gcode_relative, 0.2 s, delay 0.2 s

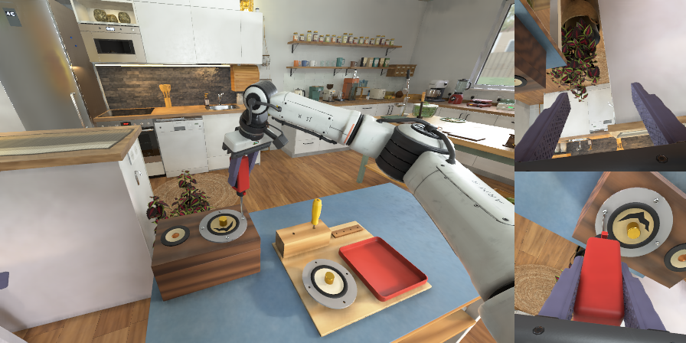R 638 -266 309, 37 7 -93, -22 98 -1, 42. L 534 246 308, 74 -20 -64, 26 97 0, 80. Base. Camera 147 -45 599, 77 -45 -45, -50 -87 0

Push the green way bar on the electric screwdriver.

T1 G91 G1 X0.0 Y0.0 Z0.0 A0.0 B0.0 C0.0 S31.5
